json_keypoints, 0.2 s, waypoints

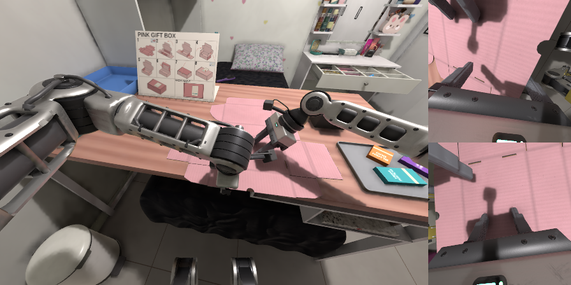R 450 -145 18, 4 54 -84, 100 -7 1, 51. L 360 -41 18, 42 -6 -91, -90 14 -42, 110. Base. Head 0 46. Camera 119 0 383, 70 0 -72, 0 -100 0
{"right": {"points": [445.1, -209.9, 119.0, 414.6, -142.8, 17.9, 485.2, -147.4, 18.3]}, "left": {"points": [310.3, -34.6, 126.9, 301.8, -32.2, -9.3, 418.4, -50.3, 45.1]}, "base": [0.0, 0.0, 0.000], "head": [-0.001, 0.800]}

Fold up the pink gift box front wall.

{"right": {"points": [443.8, -207.4, 105.1, 412.5, -141.7, 3.3, 483.3, -146.3, 3.4]}, "left": {"points": [319.5, -35.5, 166.9, 311.6, -33.6, 30.6, 428.0, -51.2, 85.7]}}
